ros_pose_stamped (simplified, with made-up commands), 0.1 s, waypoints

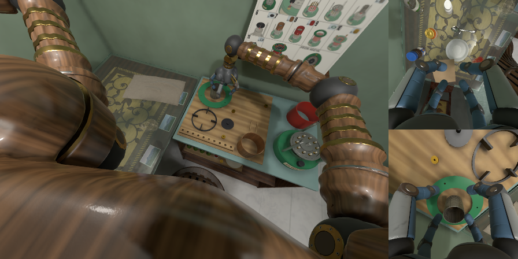R 709 73 900, -1 -2 -100, 11 99 -2, 96, tips 0 -58 179, 57 0 179, 0 57 179, -58 0 179. L -7 733 1211, 0 0 -100, 88 -47 0, 50, tips 0 35 179, 35 0 178, 0 -35 178, -34 0 178. Base. Camera 93 26 1557, 39 15 -91, 37 -93 0
right_pose: {position: {x: 0.7094, y: 0.0734, z: 0.8997}, orientation: {x: -0.053, y: -0.999, z: 0.010, w: 0.006}}
right_gripper: {position: 0.0957}
right_thumb: {thumb_x: 0.0000, thumb_y: -0.0578, thumb_z: 0.1792}
right_index: {index_x: 0.0572, index_y: -0.0002, index_z: 0.1793}
right_middle: {middle_x: 0.0001, middle_y: 0.0575, middle_z: 0.1789}
right_ring: {ring_x: -0.0579, ring_y: -0.0001, ring_z: 0.1788}
left_pose: {position: {x: -0.0072, y: 0.7335, z: 1.2105}, orientation: {x: -0.856, y: -0.517, z: 0.000, w: 0.000}}
left_gripper: {position: 0.0501}
left_thumb: {thumb_x: 0.0000, thumb_y: 0.0352, thumb_z: 0.1787}
left_index: {index_x: 0.0345, index_y: 0.0000, index_z: 0.1785}
left_middle: {middle_x: 0.0000, middle_y: -0.0345, middle_z: 0.1785}
left_ring: {ring_x: -0.0345, ring_y: 0.0000, ring_z: 0.1785}
base: {forward: 0.0000, left: 0.0000, turn_left: 0.000}

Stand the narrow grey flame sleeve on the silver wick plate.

right_pose: {position: {x: 0.7594, y: 0.1191, z: 0.8763}, orientation: {x: -0.049, y: -0.999, z: 0.010, w: 0.000}}
right_thumb: {thumb_x: 0.0000, thumb_y: -0.0579, thumb_z: 0.1792}
right_index: {index_x: 0.0573, index_y: -0.0003, index_z: 0.1792}
right_middle: {middle_x: 0.0001, middle_y: 0.0576, middle_z: 0.1788}
right_ring: {ring_x: -0.0573, ring_y: -0.0001, ring_z: 0.1787}
left_pose: {position: {x: -0.0074, y: 0.7327, z: 1.2104}, orientation: {x: -0.856, y: -0.517, z: 0.002, w: 0.000}}
left_gripper: {position: 0.0505}
left_index: {index_x: 0.0349, index_y: 0.0000, index_z: 0.1786}
left_middle: {middle_x: 0.0000, middle_y: -0.0349, middle_z: 0.1786}
left_ring: {ring_x: -0.0349, ring_y: 0.0000, ring_z: 0.1786}
base: {forward: 0.0000, left: 0.0000, turn_left: -0.001}
